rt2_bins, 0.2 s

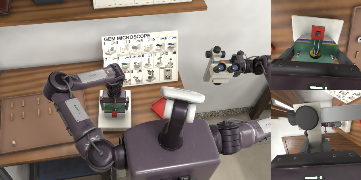R 484 -348 346, 15 99 0, 0 0 -100, 30. L 482 124 98, -1 -1 -100, 15 99 -1, 110. Base. Camera -357 224 1404, 58 -14 -81, -17 -98 4

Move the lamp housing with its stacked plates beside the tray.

0 128 128 128 128 128 128 255 127 128 114 128 128 128 1 128 128 128
